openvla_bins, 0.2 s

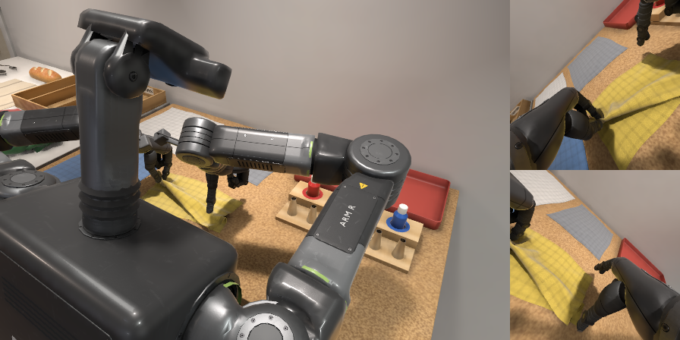R -74 56 826, -3 82 56, 45 -50 75, 96, tips 15 -12 123, 24 105 125, 6 106 125, -10 40 66, -21 39 60. L -244 17 919, -3 83 56, -63 42 -66, 0, tips 15 -38 124, 19 -53 125, 6 -42 73, -10 -42 56, -22 -42 51. Base. Camera 1380, 3 -83 -56

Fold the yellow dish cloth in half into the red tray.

128 128 128 128 128 128 255 128 128 128 128 128 128 128 128 128 128 128 128 128 128 128 128 128 128 128 128 128 214 129 157 128 132 96 125 129 84 155 128 129 131 129 130 131 128 128 128
